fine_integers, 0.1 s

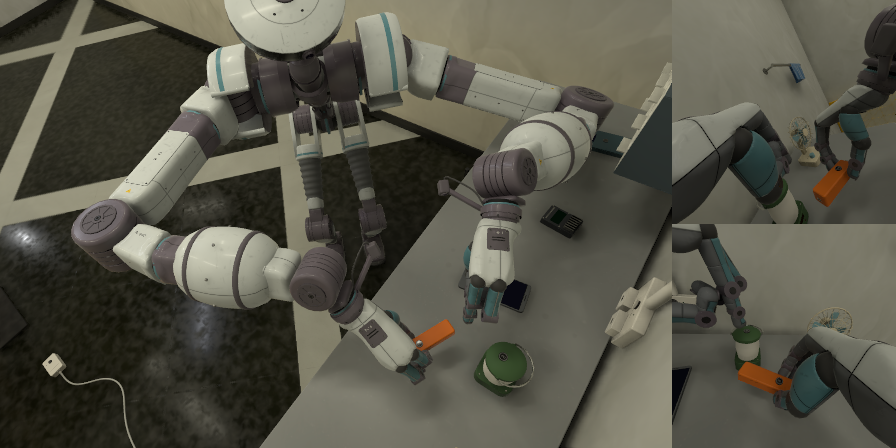R 783 126 102, -7 39 -92, 94 33 7, 24, tips 22 36 153, 29 80 154, 6 80 154. L 768 229 193, 48 -25 -84, -83 19 -53, 0, tips 30 -54 100, 26 -59 153, 8 -54 93. Camera 990 73 875, -56 -7 -83, 11 98 -16
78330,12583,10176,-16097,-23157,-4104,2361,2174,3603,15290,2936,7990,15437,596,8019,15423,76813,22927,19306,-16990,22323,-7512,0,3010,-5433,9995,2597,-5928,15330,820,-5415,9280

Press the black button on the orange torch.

80773,9895,7329,-15012,-24549,-3461,900,2559,7096,13997,2906,5699,14619,577,6886,14976,79527,25424,18796,-17774,21329,-6960,0,3006,-5444,9999,2604,-5769,15305,819,-5414,9268
